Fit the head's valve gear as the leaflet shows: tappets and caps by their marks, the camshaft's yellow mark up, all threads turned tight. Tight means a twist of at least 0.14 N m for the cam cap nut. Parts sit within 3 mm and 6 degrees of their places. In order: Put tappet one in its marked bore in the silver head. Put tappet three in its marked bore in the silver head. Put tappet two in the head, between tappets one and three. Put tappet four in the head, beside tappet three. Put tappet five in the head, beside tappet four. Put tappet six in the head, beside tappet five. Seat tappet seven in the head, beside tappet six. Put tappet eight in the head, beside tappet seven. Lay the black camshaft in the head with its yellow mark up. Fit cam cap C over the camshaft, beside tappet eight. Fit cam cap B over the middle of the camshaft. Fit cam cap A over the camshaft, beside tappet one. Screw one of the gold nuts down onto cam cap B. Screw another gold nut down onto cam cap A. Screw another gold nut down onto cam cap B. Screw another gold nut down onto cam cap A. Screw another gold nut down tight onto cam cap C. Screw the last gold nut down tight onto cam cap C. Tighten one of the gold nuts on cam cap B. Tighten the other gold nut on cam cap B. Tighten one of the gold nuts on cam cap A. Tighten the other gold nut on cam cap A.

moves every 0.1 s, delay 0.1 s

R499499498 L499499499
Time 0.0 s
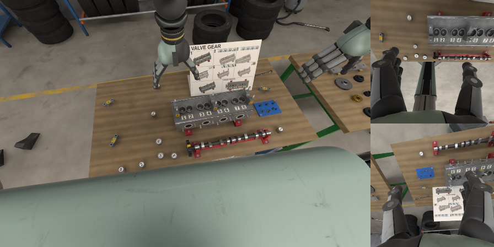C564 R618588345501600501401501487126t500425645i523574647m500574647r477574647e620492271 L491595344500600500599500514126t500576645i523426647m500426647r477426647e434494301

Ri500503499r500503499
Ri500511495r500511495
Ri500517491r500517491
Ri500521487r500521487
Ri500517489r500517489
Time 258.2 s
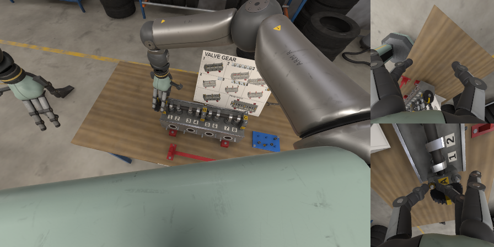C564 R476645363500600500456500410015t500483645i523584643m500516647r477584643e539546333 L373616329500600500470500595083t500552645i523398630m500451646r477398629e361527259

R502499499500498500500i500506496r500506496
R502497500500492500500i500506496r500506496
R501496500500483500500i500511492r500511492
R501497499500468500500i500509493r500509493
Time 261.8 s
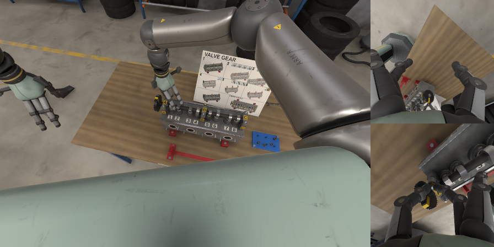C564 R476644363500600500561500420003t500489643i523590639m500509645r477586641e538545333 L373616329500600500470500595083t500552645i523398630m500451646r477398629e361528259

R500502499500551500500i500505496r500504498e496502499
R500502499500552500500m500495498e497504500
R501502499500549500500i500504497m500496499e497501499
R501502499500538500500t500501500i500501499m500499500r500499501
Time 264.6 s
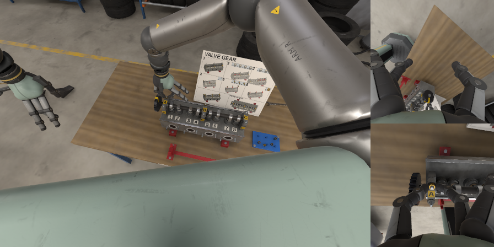C564 R476644363500600501600500490011t500484645i523602629m500514646r477602629e533533330 L374616329500600500470500595083t500552645i523398630m500451646r477398629e361527259

R502500499500500500500t500504498i500498502m500494497r500498502
R501500498500504500500t500508496i500494505m500488494r500495504
R501500498500512500500t500511495m500485493r500494505e501511502
R501499499500523500500t500510496i500494505m500486494r500494505
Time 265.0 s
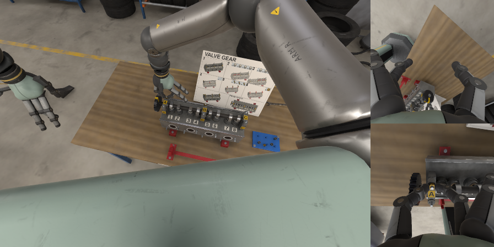C564 R476645363500600501599500486008t500486644i523599632m500512646r477600631e533533331 L374616329500600500470500595083t500552645i523398630m500451646r477398629e361527259

R501499499500534501500i500494505r500494505
R501500498500541500500t500507498i500493505m500491497r500493505
R500501498500544500500t500501500m500496499r500493505
R500501498500545500500t500502499i500498501m500495498r500494504
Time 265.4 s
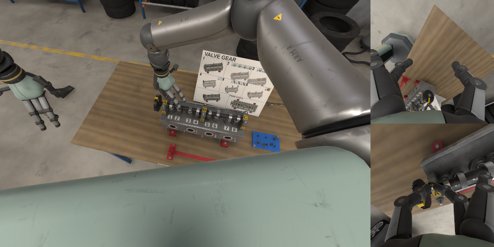C564 R476644363500600500573500432003t500489643i523591639m500510645r477591638e536540332 L373616329500600500470500595083t500552645i523398630m500451646r477398629e361527259

R500502498500544500500t500502500i500498501m500496499r500495503e501511502
R500501498500544500500r500498501
R500501499500544501500r500501499
R500502499500539501500t500501499i500500499m500498499r500501499
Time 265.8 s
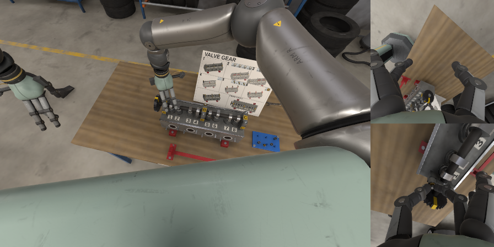C564 R476644363500600500524500403003t500489644i523589639m500510645r477587640e537543333 L373616329500600500470500595083t500552645i523398630m500451646r477398629e361528259

R500502499500529500500t500500499i500501499m500500499r500501500e497506501
R500501499500517500500t500499500m500501500
R500501499500508500500t500499500
Rt500499500m500502501
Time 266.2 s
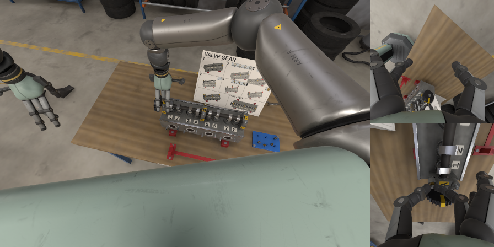C564 R476644363500600500488500401004t500488643i523590638m500510644r477589640e538545333 L373616329500600500470500595083t500552645i523398630m500451646r477398629e361527259

Rt500498500r500499500
Rt500496500m500504501
Rm500504501
Rt500497500m500504501
R503494499
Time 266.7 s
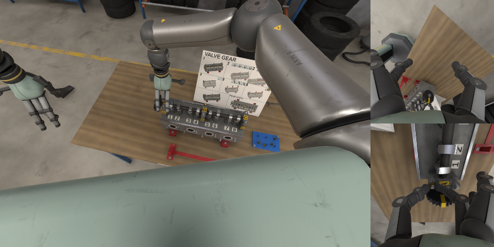C564 R476645363500600500487500401011t500485643i523590638m500514645r477588640e538546333 L373616329500600500470500595083t500552645i523398630m500451646r477398629e361527259

R506483498t500499500
R517478495501499500500t500497501i500505497m500502501r500506497e516479502
R534484490501497500500t500496501i500507495m500503501r500510493e531474503
R548491487500496500500i500509494m500503501r500511492
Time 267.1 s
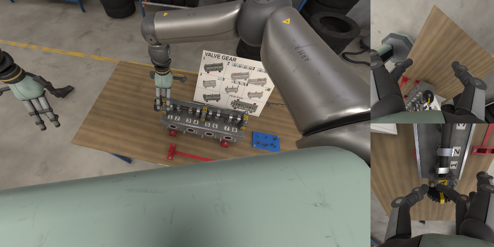C564 R479639362500600501487500401014t500483644i523591638m500516645r477590639e543541333 L374616329500600500470500595083t500552645i523398630m500451646r477398629e361527259

R554497485499496500500t500497501i500508494r500507494
R555500485499495500500r500508493
R554500485500495500500m500501500r500504497
R553500485500496500500i500501499r500504496
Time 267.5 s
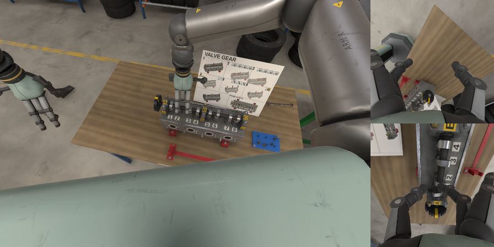C564 R504637356500600501495501400020t500480645i523602630m500518646r477599632e570535333 L373616329500600500470500595083t500552645i523398630m500451646r477398629e361527259

R553500485499496500500r500503497e546495489
R553500485499496500500
R553500486500496500500i500502498
R554501486500496500500
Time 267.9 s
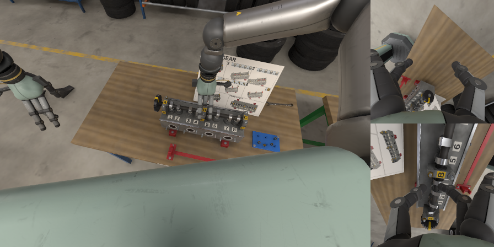C564 R524637351499600501500501400021t500479645i523601631m500519646r477602630e587533329 L373616329500600500470500595083t500552645i523398630m500451646r477398629e361527259

R554500485500495500500
R554500485500495499500
R554501485499496499500
R553501486500496500500
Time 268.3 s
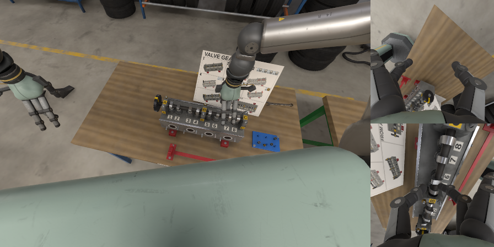C564 R547638345500600501507501400021t500479645i523601631m500519646r477602629e608534318 L373616329500600500470500595083t500552645i523398630m500451646r477398629e361528259

R552502486500495500500
R552505486500495500500
R551509486500496500500
R550516486500496500500
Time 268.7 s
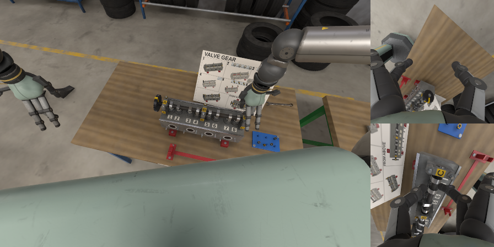C564 R569639339499600501514501401021t500479645i523601631m500519646r477602629e626537302 L373616329500600500470500595083t500552645i523398630m500451646r477398629e361528259

R547522487500497499500
R545527488500497499500
R543531489500497500500e514519472 Le501500503
R541533489500497500500e510518474
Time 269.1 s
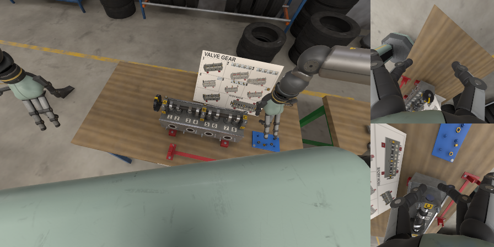C564 R590649334500600500519500402021t500479645i523601631m500519646r477602629e636545286 L373616329500600500470500595083t500552645i523398630m500451646r477398629e360527260

R541534488500497500500
R541533489501496500500
R541533489501496500500
R539532489501497500500
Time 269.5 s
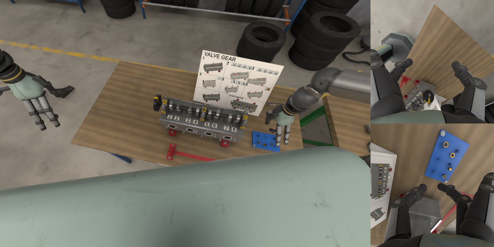C564 R609663329499600500525500403021t500479645i523601631m500519646r477602629e640550276 L373616329500600500470500595083t500552645i523398630m500451646r477398629e360528260

R537530490501497500500
R531526491
R521520494500499499500
R511513496500499500500
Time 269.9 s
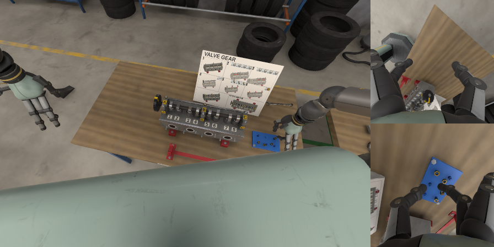C564 R625677325499600500529501404021t500479645i523601631m500519646r477602629e641553273 L373616329500600500470500595083t500552645i523398630m500451646r477398629e360528260

R504505498
hold
hold
hold
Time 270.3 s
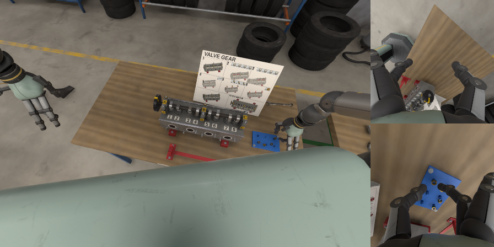C564 R628680324499600500530501404021t500479645i523601631m500519646r477602629e641553274 L373616329500600500470500595083t500552645i523398630m500451646r477398629e360528260

hold
R499499499
R498499499
hold
hold
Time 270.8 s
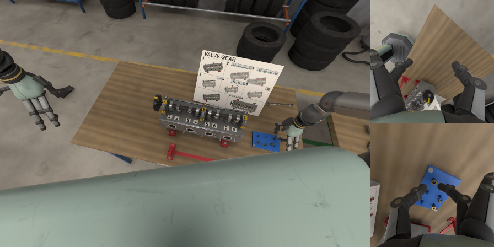C564 R628680324499600500529501404021t500479645i523601631m500519646r477602629e641553274 L373616329500600500470500595083t500552645i523398630m500451646r477398629e360528260

hold
R499507497500500499500
R499514495
R499515496
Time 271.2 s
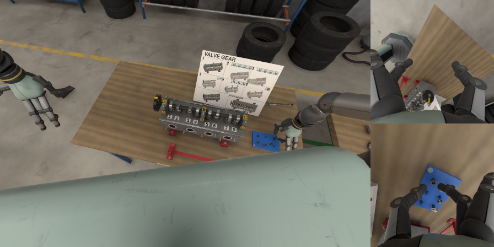C564 R627683323500600500530500404021t500479645i523601631m500519646r477602629e640554275 L373616329500600500470500595083t500552645i523398630m500451646r477398629e360528260

R499513498e497507506
R500507499
hold
hold
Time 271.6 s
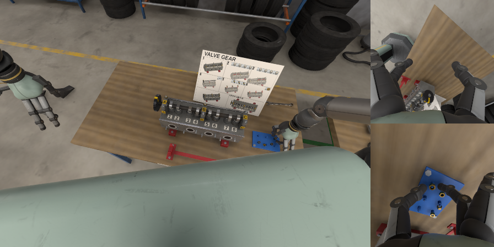C564 R627687323500600500530500404021t500479645i523601631m500519646r477602629e639556277 L373615329500600500470500595083t500552645i523398630m500451646r477398629e360527260

Rt500502500i500502498m500499500
Rt500505500m500496500
hold
Rt500505500i500502498m500496500
Rt500505500m500496500
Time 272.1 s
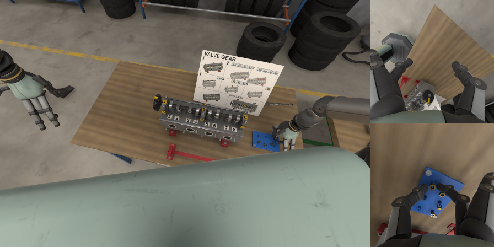C564 R627687323500600500529500404015t500483645i523601631m500516646r477602629e639556277 L373615329500600500470500595083t500552645i523398630m500451646r477398629e360527260

Rm500496500
Rt500501500m500499500
Rt500503499i500501499m500495498r500498502
Rt500506497i500497502m500491496r500494505
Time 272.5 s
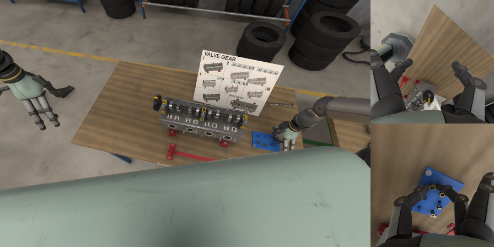C564 R627687323500600500529500404010t500486645i523600632m500514647r477602629e639556277 L373615329500600500470500595083t500552645i523398630m500451646r477398629e360527260

Ri500494505
Rt500507498i500493505m500491497r500494505
Rt500506498i500495503r500494505
Ri500496503r500493505
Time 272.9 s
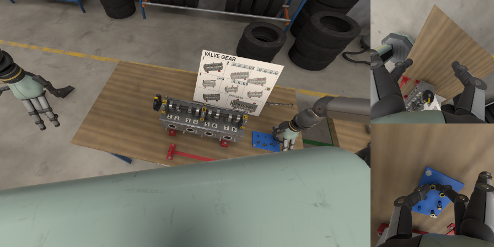C564 R627687323500600500529500404008t500487645i523592638m500513646r477596634e639556277 L373615329500600500470500595083t500552645i523398630m500451646r477398629e360527260

Ri500494504r500493505
R499496499i500493504m500490496r500493504
R499491499i500497502r500493504
R498484499i500498501r500494504
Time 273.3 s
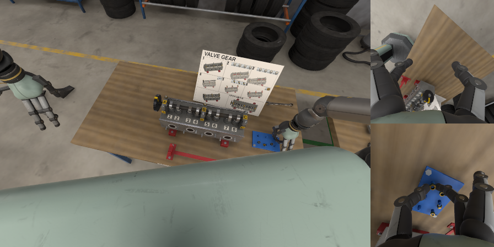C564 R627686323500600500530500404008t500487645i523585642m500513646r477588640e639556277 L373615329500600500470500595083t500552645i523398630m500451646r477398629e360527260

R496477500500499500500i500498501r500493504
R488472502500493500500i500499501
R480470502499487500500i500498501r500498501
R471468503499481500500i500499500r500499500
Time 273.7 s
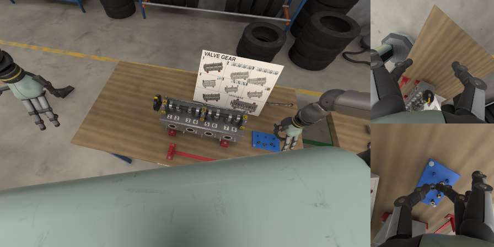C564 R623676324500600500536500407008t500487645i523585642m500513646r477581644e641553272 L373615329500600500470500595083t500552645i523398630m500451646r477398629e360527260

R463466505500477500500i500502499r500499500
R460465506500476500500i500500499
R460465505500476500500i500499500r500498501
R461466505500475500500i500499500r500498501
